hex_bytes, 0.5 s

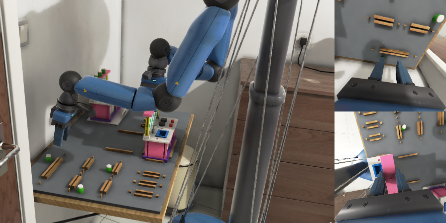R -23 565 1325, -9 98 -16, -98 -6 18, 31. L -331 648 1182, -20 98 3, -18 0 -98, 34. Base. Camera 1536, 3 40 92, 100 -7 0

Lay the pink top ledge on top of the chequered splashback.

7FD7F8822800800800FF5804805868800800800A25800800800
